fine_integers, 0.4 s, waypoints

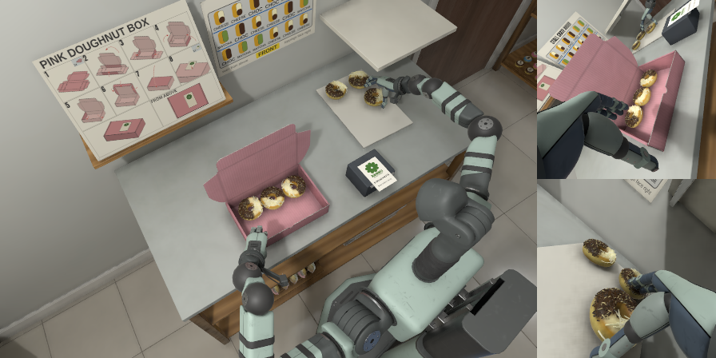R 621 -502 839, 27 20 -94, 96 -15 24, 81, tips 13 -19 99, 17 94 102, 3 98 101, -10 98 98. L 391 255 964, 13 -13 -98, -70 69 -18, 79, tips 13 7 104, 18 -84 106, 3 -85 106, -11 -86 102. Base. Camera 57 428 1987, 42 -28 -86, -65 -76 -7
62124,-50245,83880,22984,20306,5280,8060,1257,-1857,9921,1732,9386,10218,301,9785,10111,-1037,9812,9777,39058,25543,96356,-11719,28231,-2562,7853,1257,657,10444,1754,-8427,10581,342,-8486,10580,-1087,-8599,10205,0,0,0

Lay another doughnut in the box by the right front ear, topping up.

62438,-50240,82637,23710,20736,4471,8060,1249,-1856,9925,1764,9683,9993,308,9807,10105,-1030,9797,9778,39092,25550,96334,-11719,28233,-2560,7821,1272,644,10458,1761,-8641,10531,328,-8439,10568,-1082,-8617,10201,-5,0,-1
